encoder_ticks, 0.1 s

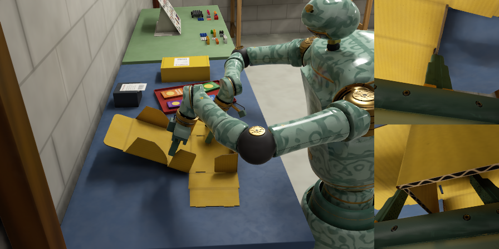R joints 90 37 -88 120 86 -106 117, 521 -124 18, 41 0 -91, 0 100 0, 109. L joints 102 27 -85 91 97 -100 94, 640 114 88, 38 0 -92, 2 100 1, 0. Torso joints 187. Base. Camera 523 1128 768, 5 -87 -50, -100 -4 -5
3077,2471,1048,3417,3021,847,3381,109,3204,2358,1082,3084,3153,909,3116,0,187,0,0,2048

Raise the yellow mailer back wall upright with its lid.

3061,2464,1033,3404,2992,846,3394,110,3201,2413,1064,3246,3047,917,3226,0,186,0,0,2048
